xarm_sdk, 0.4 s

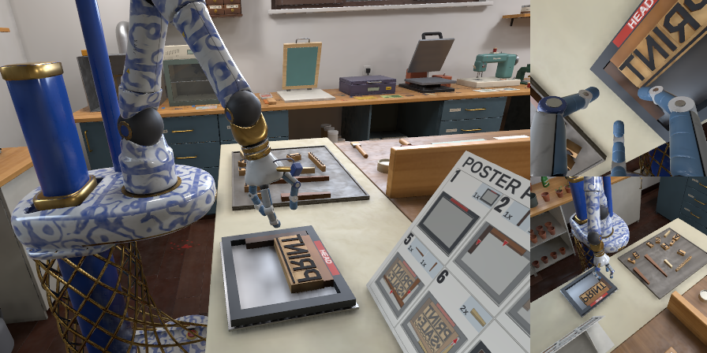R 384 -200 76, 26 0 -97, -93 -28 -25, 64, tips 0 -40 147, 34 20 147, -35 20 147. Base. Camera 298 -879 452, 8 92 -39, 99 -11 -4
arm.set_servo_cartesian([384.1, -200.3, 75.7, -165.7, -4.1, -74.3])
arm.set_gripper_position(382)
arm.move_thumb(0.0, -39.9, 146.6)
arm.move_index(34.4, 20.0, 146.7)
arm.move_middle(-34.6, 20.3, 146.7)
base.move(0.0, 0.0, 0.0)

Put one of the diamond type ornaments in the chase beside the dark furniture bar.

arm.set_servo_cartesian([388.0, -76.9, 78.6, -173.3, -4.8, -60.3])
arm.set_gripper_position(381)
arm.move_thumb(0.0, -39.5, 146.5)
arm.move_index(34.6, 19.5, 146.5)
arm.move_middle(-34.7, 20.3, 146.6)
base.move(0.0, -0.1, 0.0)
